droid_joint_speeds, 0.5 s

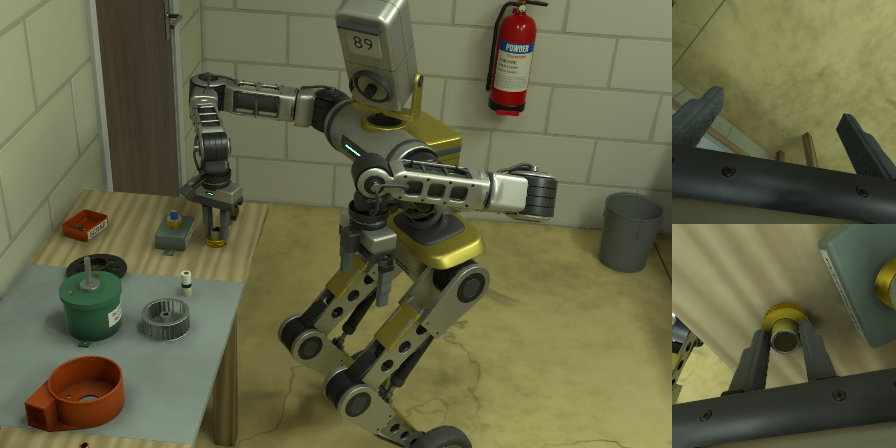R joints 96 36 -93 111 94 -88 -141, 397 -110 31, 0 0 -100, 59 -81 0, 30. L joints 3 112 15 109 117 -99 23, 331 400 185, 0 0 -100, 0 100 0, 110. Torso joints 220. Base. Camera 1035 1450 1028, -45 -74 -50, -87 50 5

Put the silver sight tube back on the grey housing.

[0.05, 0.00, 0.05, -0.01, 0.06, -0.06, 0.00, 1.00, 0.00, 0.00, 0.00, 0.00, 0.00, 0.00, 0.00, 0.00, 0.000, 0.000, 0.000, 0.000]
